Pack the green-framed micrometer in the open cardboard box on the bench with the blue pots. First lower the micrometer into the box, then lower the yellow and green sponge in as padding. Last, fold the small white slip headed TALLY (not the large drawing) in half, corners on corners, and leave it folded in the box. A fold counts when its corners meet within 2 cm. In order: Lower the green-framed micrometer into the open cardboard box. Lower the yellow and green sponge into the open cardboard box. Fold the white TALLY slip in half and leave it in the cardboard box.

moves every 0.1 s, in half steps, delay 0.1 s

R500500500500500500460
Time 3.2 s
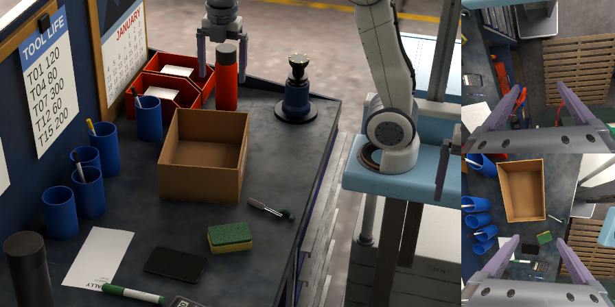C535 R495715625500600500596500472080e565647606 L600711510500600500596500471080e656647557

R504508499500496500460
R509518496500488500474
R519536495500476500500
R527554493500466500500
R533568490500458500500
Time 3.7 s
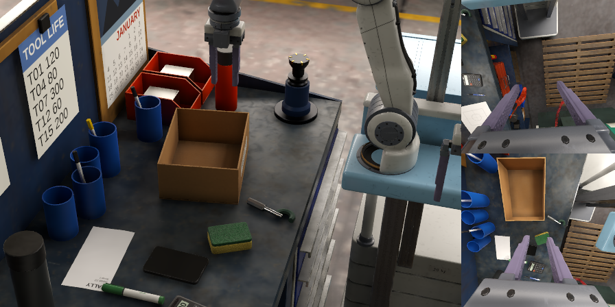C535 R497720624500600500599500484036e568646605 L600711510500600500596500471080e656647557

R535574490500454500500
R537574489500454500500
R537576489500454500500
R537576489500454500500
R537574489500454500500
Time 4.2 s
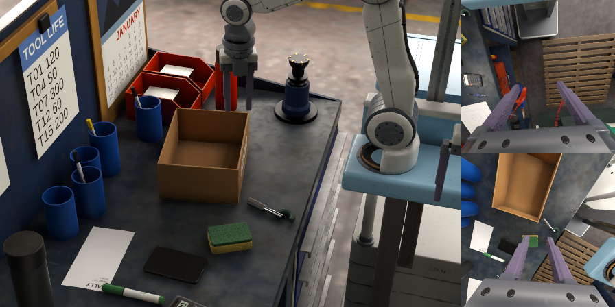C535 R505737622500600500598500518036e571645604 L600711510500600500596500471080e656647557

R535574490500454500500
R535574490500454500500
R535574492500454500500
R533574492500454500500
R531576492500454500500
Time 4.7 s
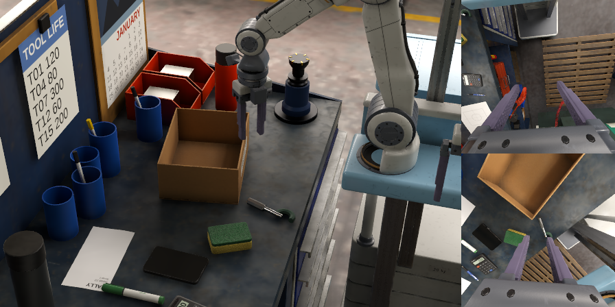C535 R513754620500600500586500551036e569646605 L600711510500600500596500471080e656647557

R527578491500454500500
R523578494500454500500
R519578495498454500500
R517584495498460500500
R515594495500474500500
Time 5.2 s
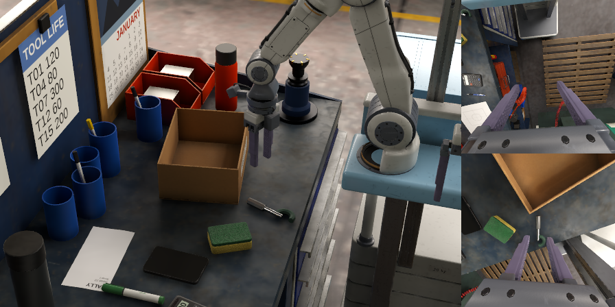C535 R518771619500600500563500577036e560648607 L600711510500600500596500471080e656647557

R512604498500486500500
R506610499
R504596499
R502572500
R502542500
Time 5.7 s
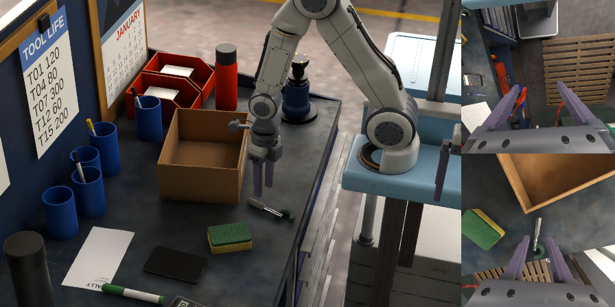C535 R519793618500600499558500581036e541659613 L600711510500600500596500471080e656647557

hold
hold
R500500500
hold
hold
